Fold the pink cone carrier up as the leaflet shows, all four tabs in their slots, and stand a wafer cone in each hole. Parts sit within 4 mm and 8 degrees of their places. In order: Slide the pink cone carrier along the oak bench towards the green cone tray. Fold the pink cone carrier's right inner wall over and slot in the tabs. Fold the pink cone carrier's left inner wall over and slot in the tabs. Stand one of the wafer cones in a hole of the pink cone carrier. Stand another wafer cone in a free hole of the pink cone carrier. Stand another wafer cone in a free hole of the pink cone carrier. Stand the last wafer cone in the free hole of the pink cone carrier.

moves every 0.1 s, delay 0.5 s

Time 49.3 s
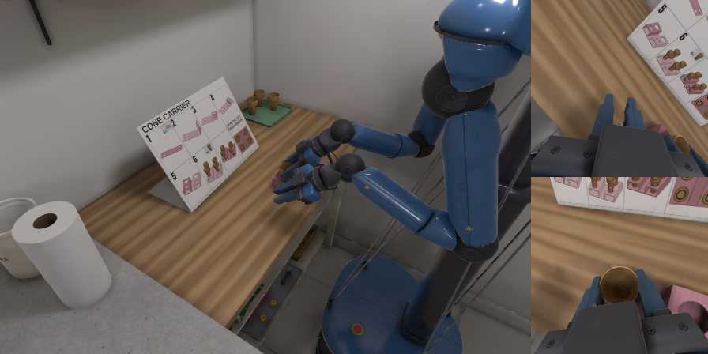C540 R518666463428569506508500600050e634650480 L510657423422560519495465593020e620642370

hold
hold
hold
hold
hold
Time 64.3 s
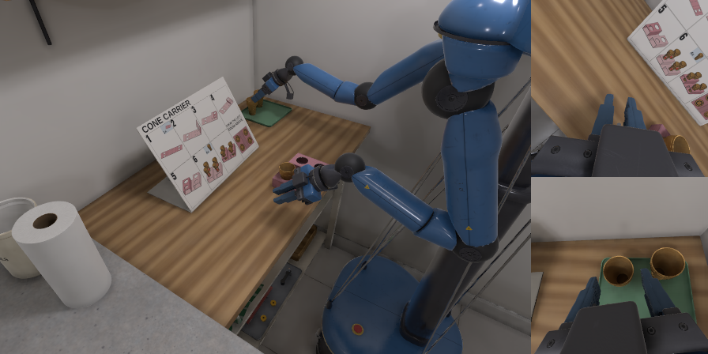C540 R493657586434570527538500593063e595626522 L510657423422560519495465593020e620642370

R500500500
hold
hold
R496504501
R491509503
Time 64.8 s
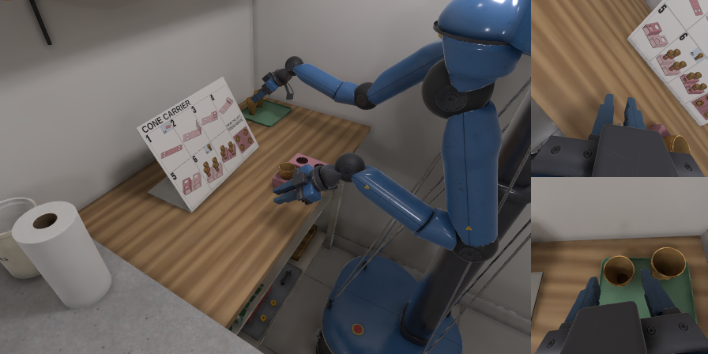C540 R493658586434570527538500593063e595626521 L510657423422560519495465593020e620642370

R486514505
R484516506500501500497
R488513505
R494507503
R498502501500500500497
hold
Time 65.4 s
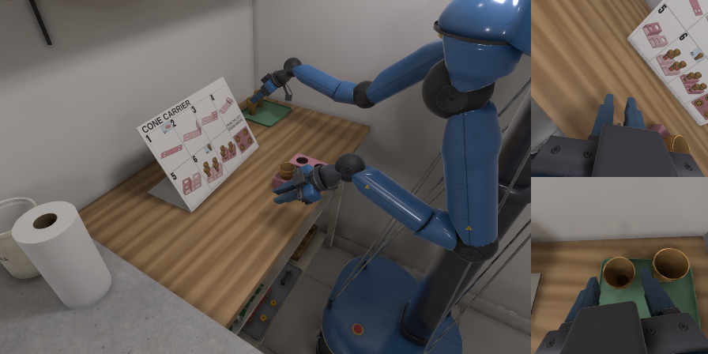C540 R490660587434570527538500593063e592622523 L510657423422560519495465593020e620642370

R500499500500500500497
R500500500
R500500500500500500497
hold
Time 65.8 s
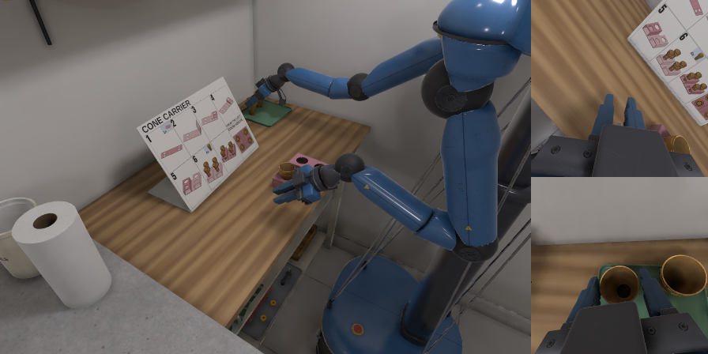C540 R485665589434570527538500592057e588618525 L510657423422560519495465593020e620642370

R501500500500500500497
hold
hold
R500500500
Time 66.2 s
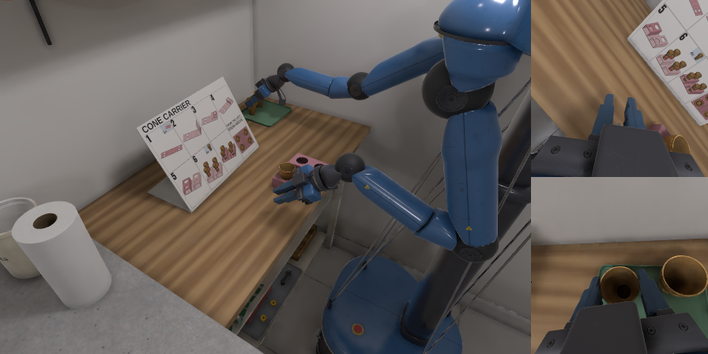C540 R485665589434570527538500592052e588618525 L510657423422560519495465593020e620642370

hold
R500498500
R500494500
R501485498
R503474494
R507471485
R512476473500499500500
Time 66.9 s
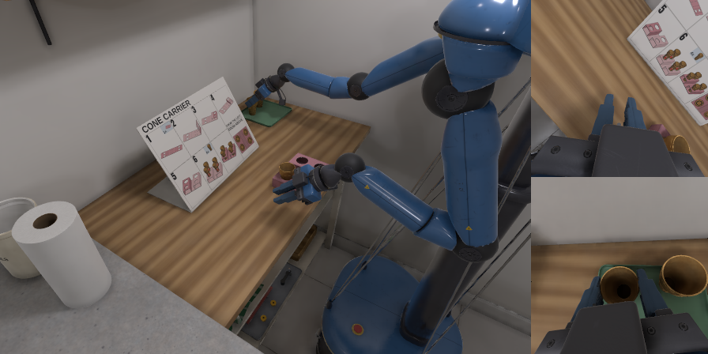C540 R486665589434570527538500592052e588618525 L510657423422560519495465593020e620642370

R517485463
R520493457500498500500
R521498454
R521500453500498500500
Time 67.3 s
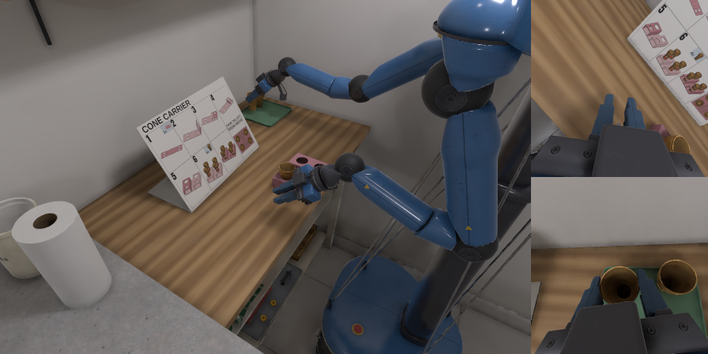C540 R488654584434570527538500592052e590622522 L510657423422560519495465593020e620642370

R522501453500498500500
R522501453500498500500
R521501453500498500500
R521500453500498500500
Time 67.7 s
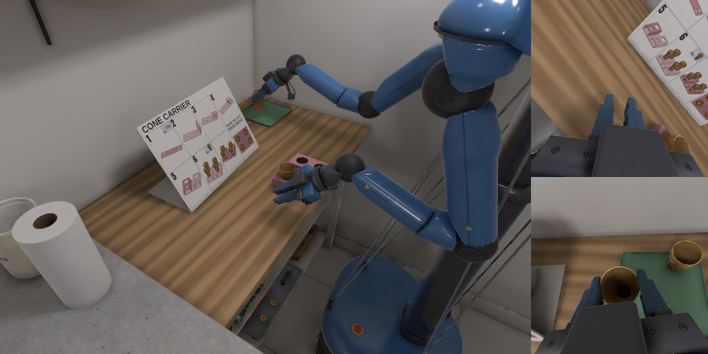C540 R495651568433570526537500593052e599633511 L510657423422560519495465593020e620642370

R522500453499498500500
R522501453499498500500
R522501453500498500500
R521500452500498500500
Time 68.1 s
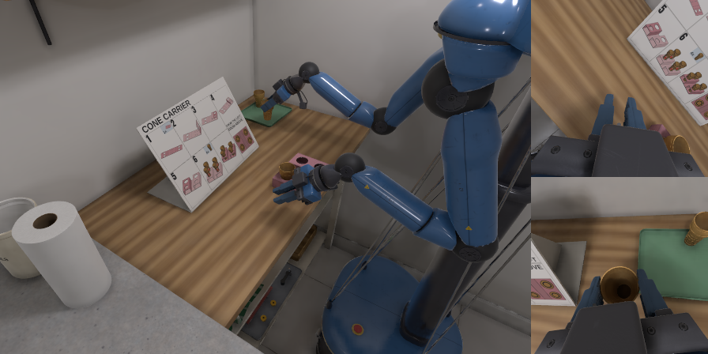C540 R505651547432569525534500594052e610642500 L510657423422560519495465593020e620642370

R521500453500498500500
R522501453500497499500
R522501453
R521501453499498500500
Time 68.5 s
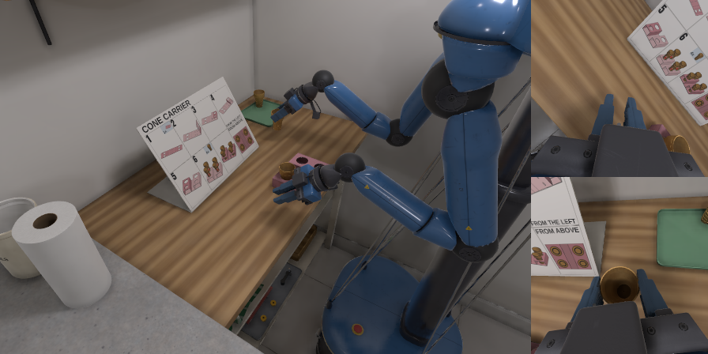C540 R516651524432569523532500595052e622647491 L510657423422560519495465593020e620642370

R520502456
R518504460500498500500
R514506469
R509506480
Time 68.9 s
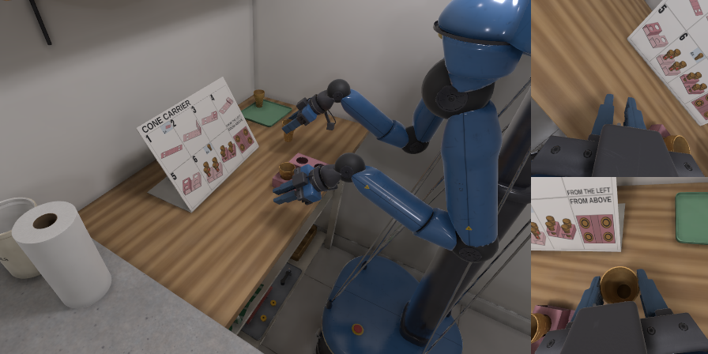C540 R526651504431570521529500596052e634650485 L510657423422560519495465593020e620642370

R505504490
R502502496
hold
hold
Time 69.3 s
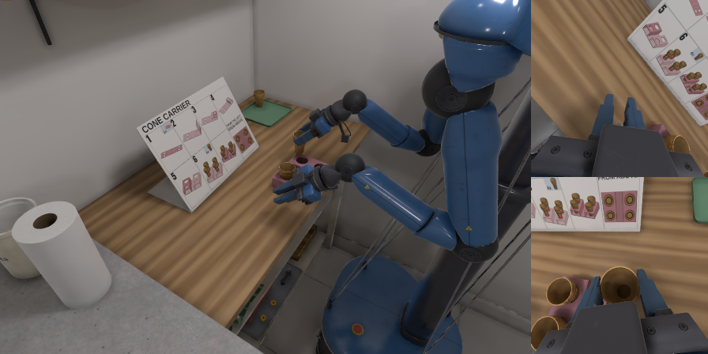C540 R533653488431569520527500596052e643650483 L510657423422560519495465593020e620642370

hold
R500504500
R500509500
R500516500
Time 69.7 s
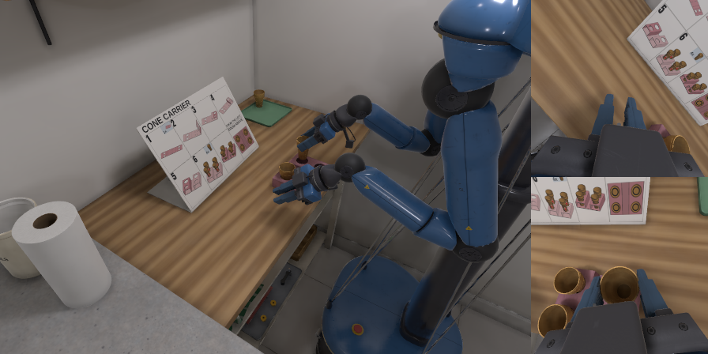C540 R534654486431570519527500596052e644650483 L510657423422560519495465593020e620642370

R500520499
R500520499
R500516499
R501511500
R501507500500500500511
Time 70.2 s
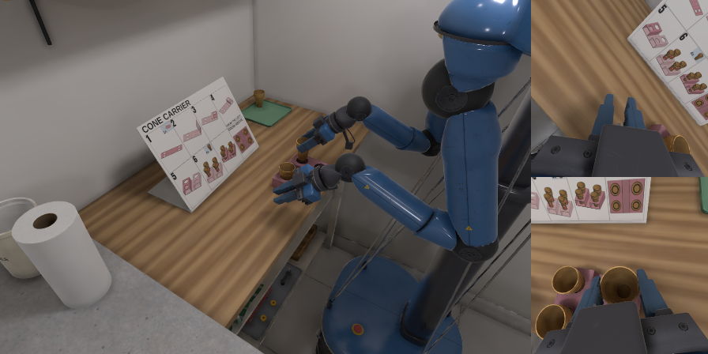C540 R534656486431570519527500596052e646650483 L510657423422560519495465593020e620642370

R500503500
hold
hold
hold
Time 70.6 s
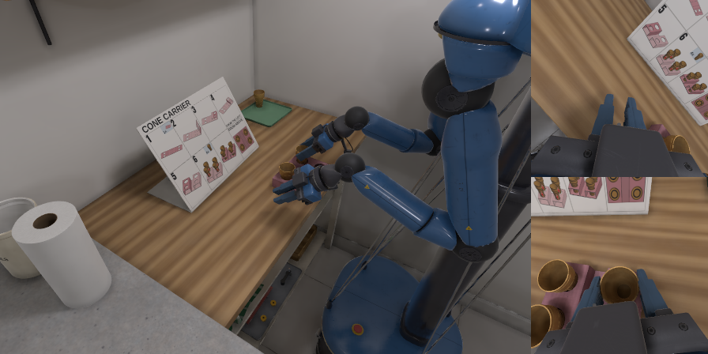C540 R533665486431570519527500596052e649650484 L510657423422560519495465593020e620642370

hold
hold
hold
hold
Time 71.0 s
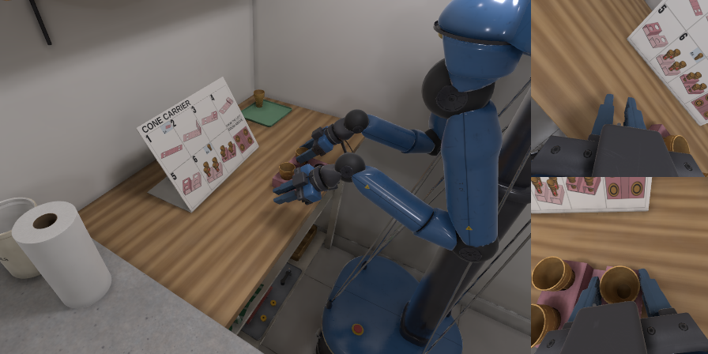C540 R534666486431570519527500596063e649650484 L510657423422560519495465593020e620642370

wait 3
R503495500
R506489499
R510481498
R512475501
R507476512500501500500
R499483524
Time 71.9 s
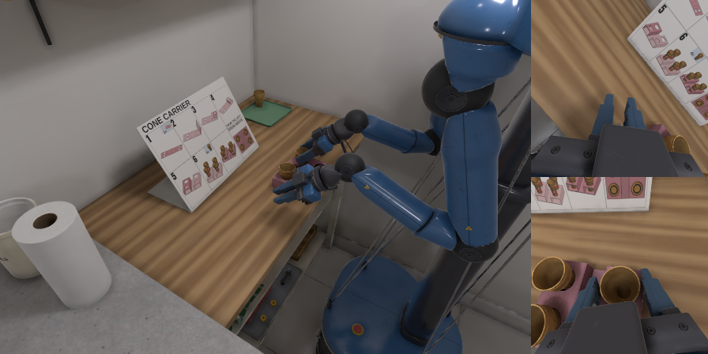C540 R534665486431570519527500596063e650650484 L510657423422560519495465593020e620642370

R491492537500502500500
R485499546
R483501550500502500500
R484501550500503500500
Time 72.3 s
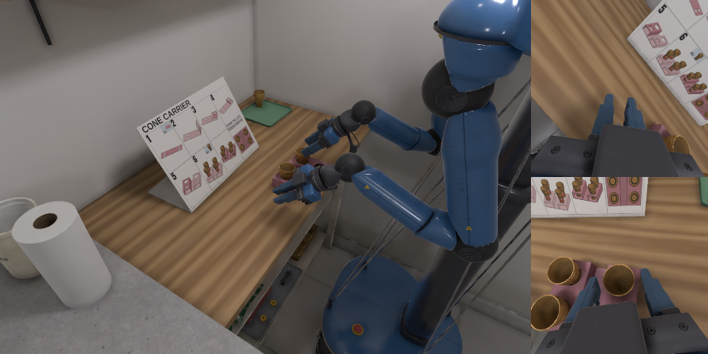C540 R538655488431570520527500596063e650650484 L510657423422560519495465593020e620642370

R484501550
R484502550500502500500
R484502550500503500500
R484502550501503500500
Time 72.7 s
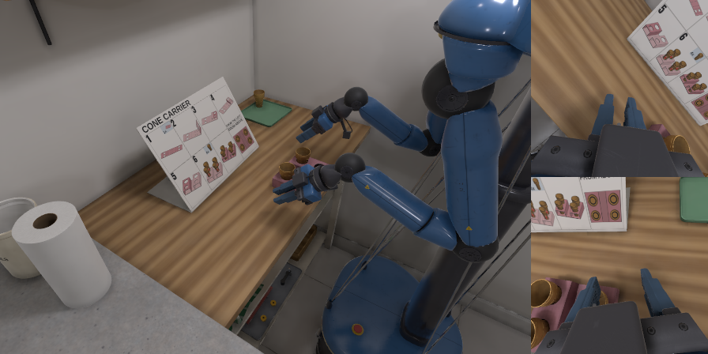C540 R532654507431570521529500596063e643650483 L510657423422560519495465593020e620642370

R483501549501503500500
R483501549
R484502549500502500500
R484502550500503500500
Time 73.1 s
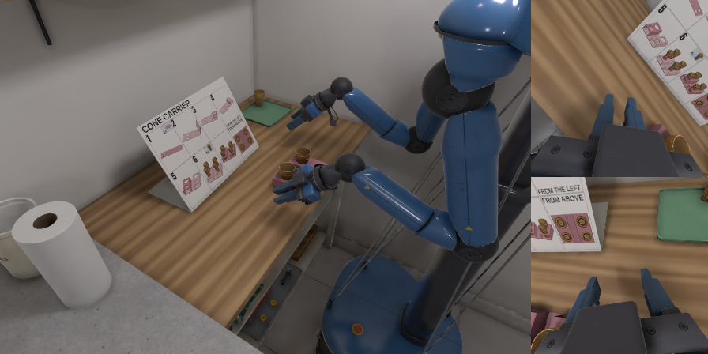C540 R525655529432570523533501595063e631649488 L510657423422560519495465593020e620642370

R484501550
R484501549500502500500
R484502549501503500500
R483502549501503500500
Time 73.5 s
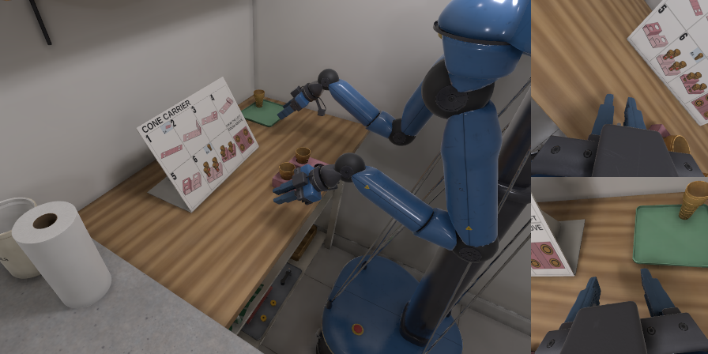C540 R517656554433570525536500593063e620646498 L510657423422560519495465593020e620642370

R483501549500502500500
R484501549500502500500
R484501547500503500500
R485501543
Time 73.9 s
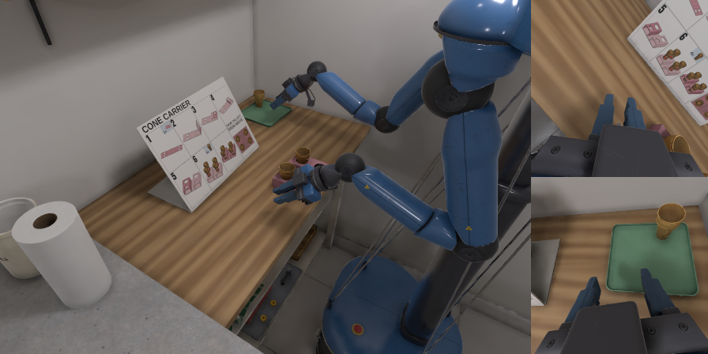C540 R511656573434570528539500592063e610639510 L510657423422560519495465593020e620642370

R489501532501501500500
R493501519501501500500
R497500508
hold
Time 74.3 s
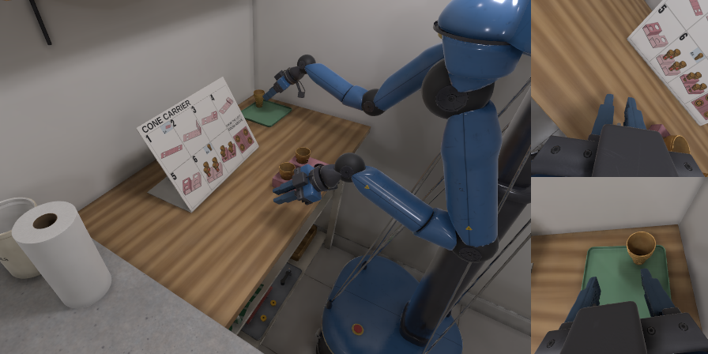C540 R504657595435570530542501591063e600628524 L510657423422560519495465593020e620642370

hold
hold
hold
hold
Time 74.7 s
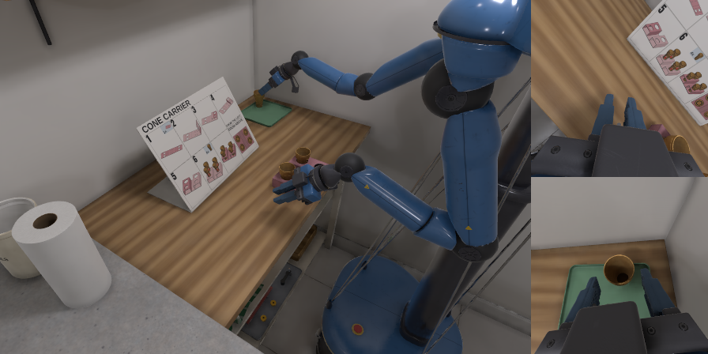C540 R501657605435570531543500590063e596620531 L510657423422560519495465593020e620642370

R499500500
hold
hold
hold
R496504501
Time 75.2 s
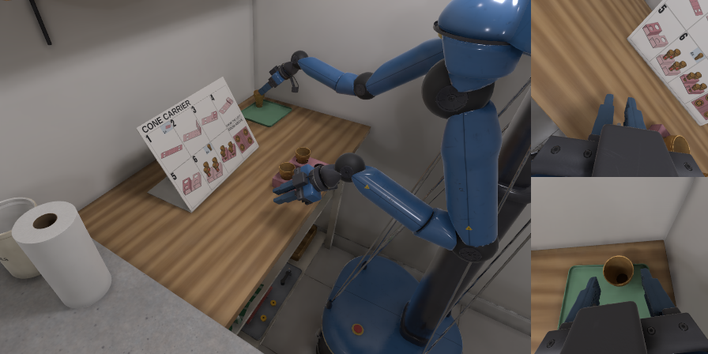C540 R501657605435570531543500590063e596620531 L510657423422560519495465593020e620642370

R491510503
R487514505
R485516507500500500497
R488513506
R493507503
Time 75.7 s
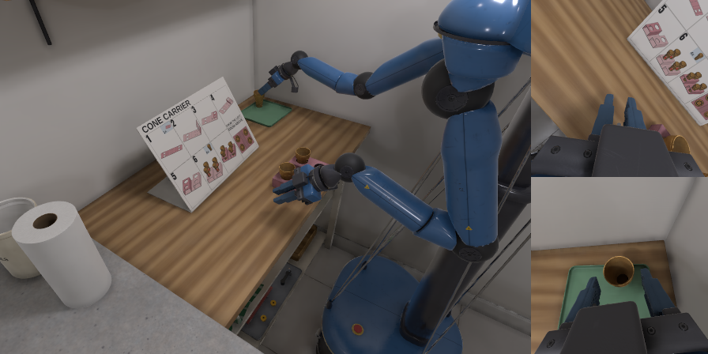C540 R500658605435570531543500590063e595619531 L510657423422560519495465593020e620642370

hold
R500500500
hold
hold
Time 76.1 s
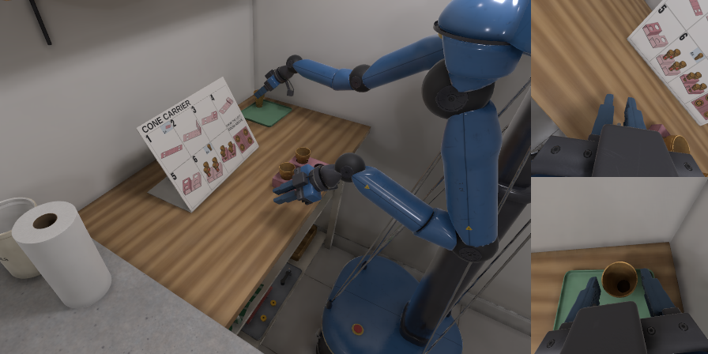C540 R494664608435570531543500590063e589610535 L510657423422560519495465593020e620642370

R500500500500500500497
hold
R500500500500500500497
hold
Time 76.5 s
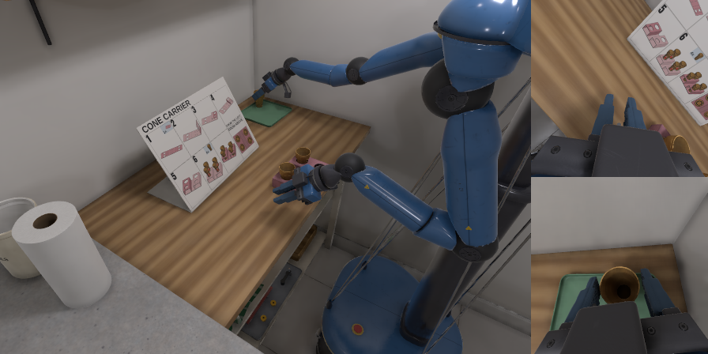C540 R493665608435570531543500590060e588608536 L510657423422560519495465593020e620642370

R500499500500500500497
hold
R500499500500500500497
R500497499
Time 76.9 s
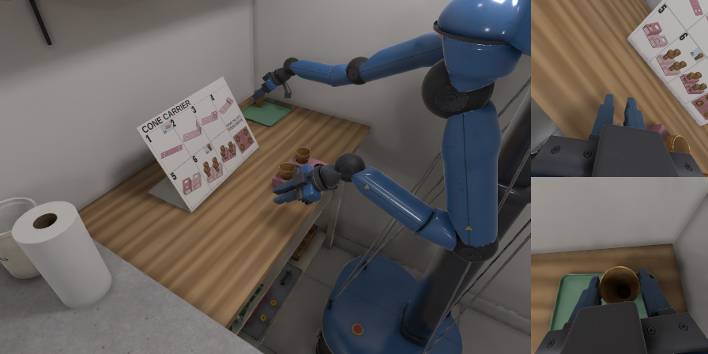C540 R493666608435570531543500590054e588608536 L510657423422560519495465593020e620642370

R501493499
R501485497
R503473494
R507471483
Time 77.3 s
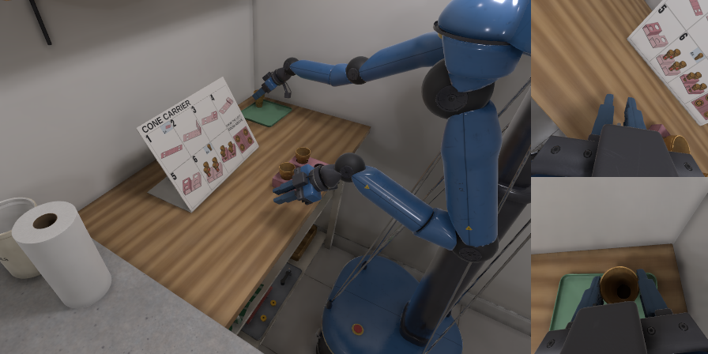C540 R493665608435570531543500590051e588608536 L510657423422560519495465593020e620642370

R512475470500499500500
R517483460500498500500
R519490454500497500500
R520495451500497500500
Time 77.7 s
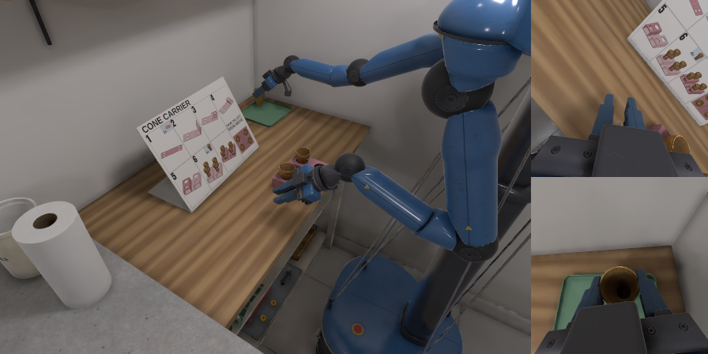C540 R494659607435570531543500590051e590612534 L510657423422560519495465593020e620642370

R520496451499497500500
R520496451499496500500
R520496452500496500500
R520496451500496500500
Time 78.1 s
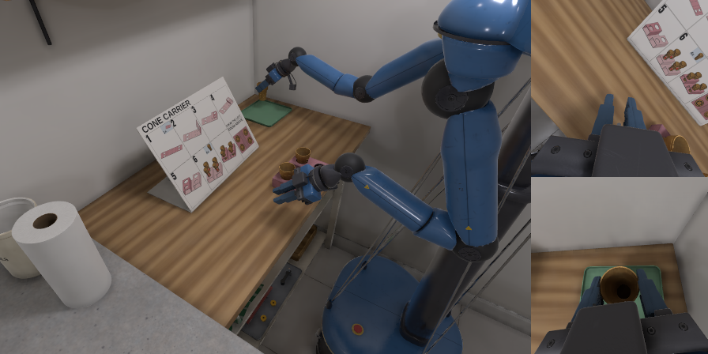C540 R500651593435570530541500591051e598627523 L510657423422560519495465593020e620642370

R520495451500496500500
R520496451499497500500
R520496451499497500500
R520496451500496500500
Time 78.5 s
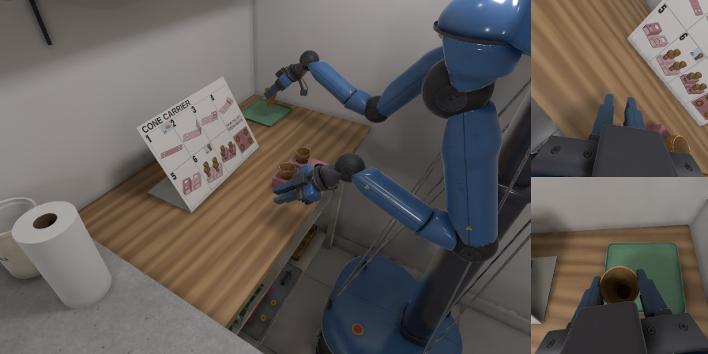C540 R509648572433570526537500593051e608639510 L510657423422560519495465593020e620642370

R520496451500496500500
R520496451500496500500
R520496450500496500500
R520496451499496499500
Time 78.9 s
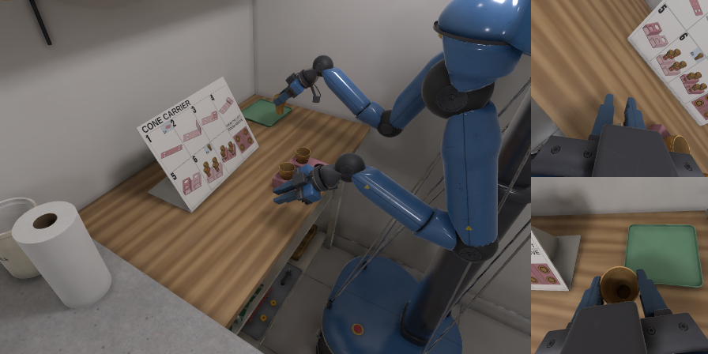C540 R518646550432570523533500594051e618645499 L510657423422560519495465593020e620642370

R519495451499496499500
R519496451500497500500
R520497451500497500500
R520498450499496500500
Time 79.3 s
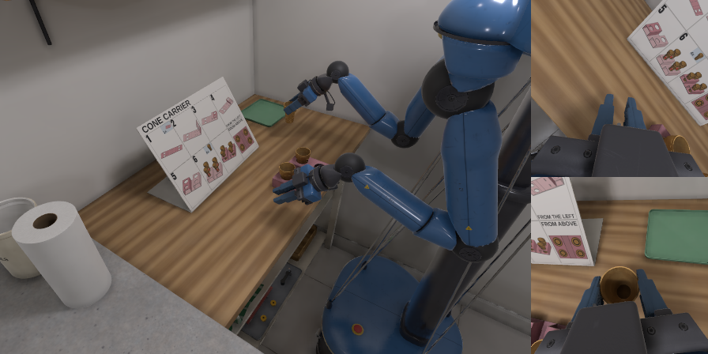C540 R527644529431569520527500596051e629649489 L510657423422560519495465593020e620642370

R520500450499496500500
R520504452500496500500
R519508455500497500500
R515515462
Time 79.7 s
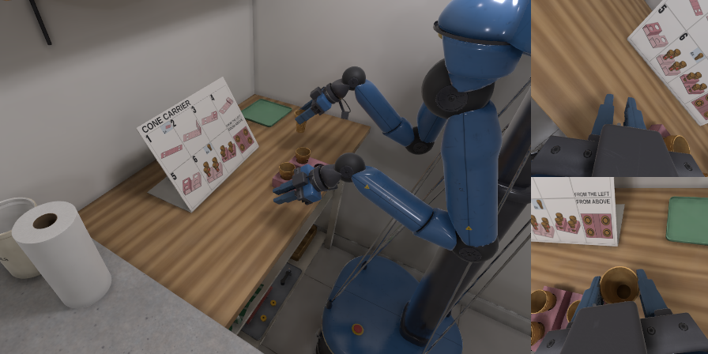C540 R535642507430570517523500597051e640650484 L510657423422560519495465593020e620642370

R510524474
R506526485
R502520494
R500511499
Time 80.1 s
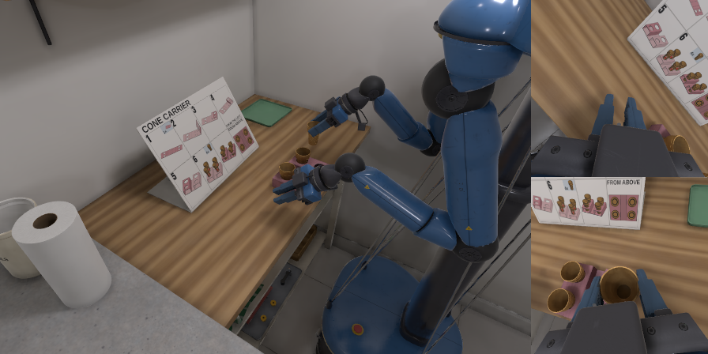C540 R544643486429569513518500598051e651650484 L510657423422560519495465593020e620642370

R500504500500499500500
hold
hold
R500500500
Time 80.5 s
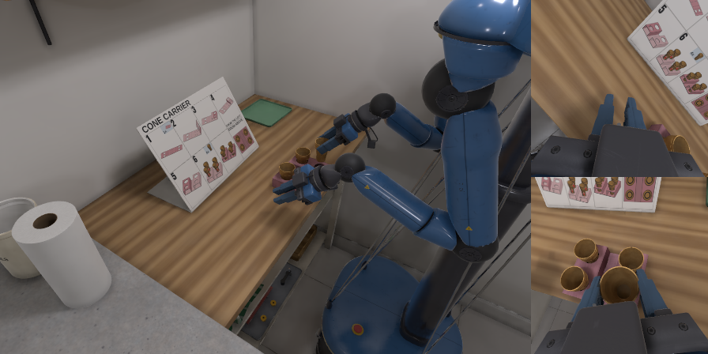C540 R548652476429569513518500598051e658649487 L510657423422560519495465593020e620642370

hold
R500502500
R500506500
R500512500
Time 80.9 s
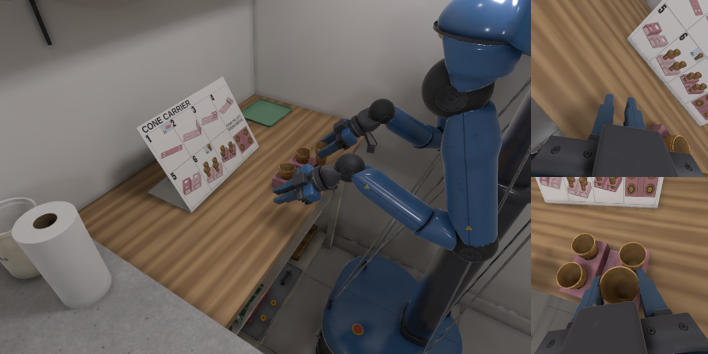C540 R548654476429569512517500599051e659649487 L510657423422560519495465593020e620642370

R501519500
R501521500
R500518500
R500514500
R500509500
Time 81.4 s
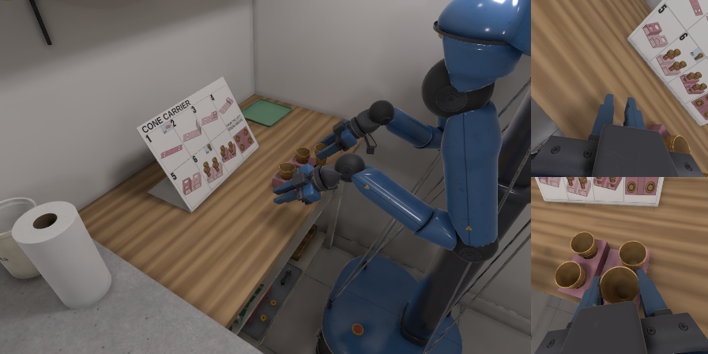C540 R548657476429569512517500599051e660649488 L510657423422560519495465593020e620642370

R500504500500500500512
hold
hold
hold
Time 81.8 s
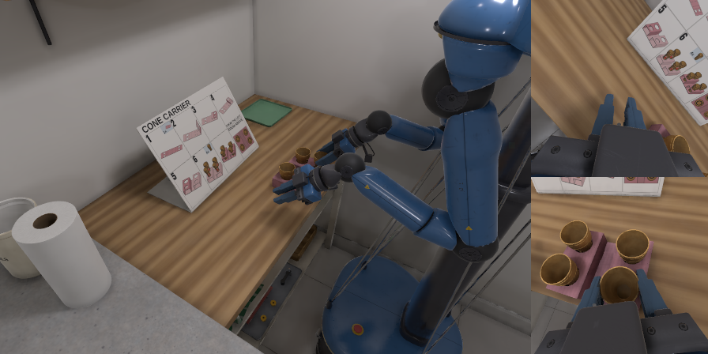C540 R548665476429569512517500599051e664648488 L510657423422560519495465593020e620642370

hold
hold
hold
hold
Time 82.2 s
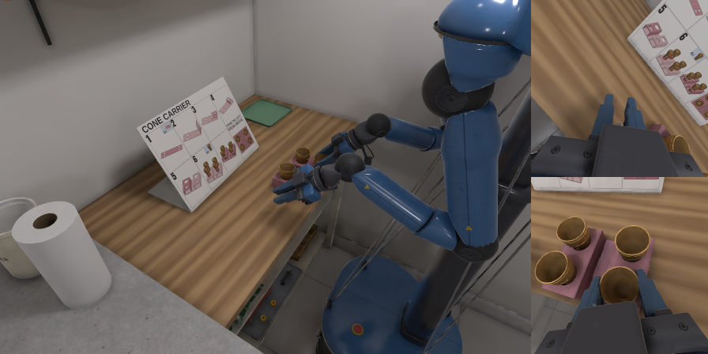C540 R548666476429569512517500599063e664648489 L510657423422560519495465593020e620642370

hold
hold
hold
R501499500
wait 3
R501497500 L500500500500500500540
R502492500 L500500500500500500540
R503482499 L500500500500500500540
R504473499500500500531 L500500500500500500540
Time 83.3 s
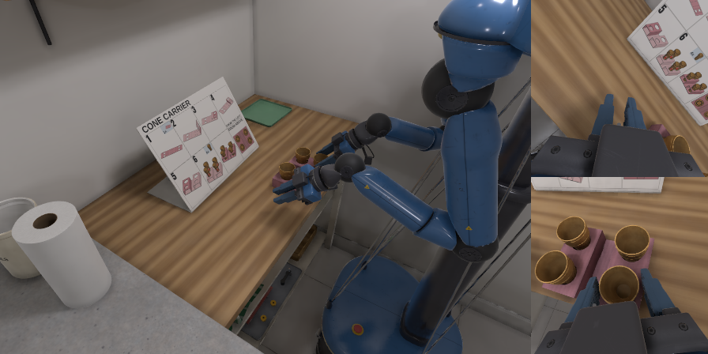C540 R548666476429569512517500599063e664648489 L510657423422560519495465593020e620642370

R504468500 L500499500500500500540
R504468500 L500499500500500500540
R503475499 L500500500500500500537
R501485499
R500493500
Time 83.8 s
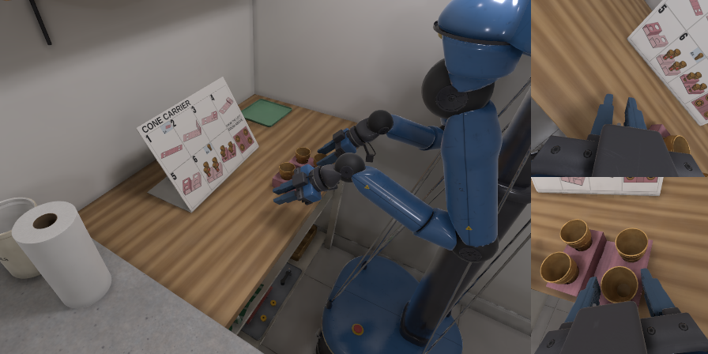C540 R550658476429569512517500599063e663648488 L510657423422560519495465593043e620642370

hold
hold
hold
hold
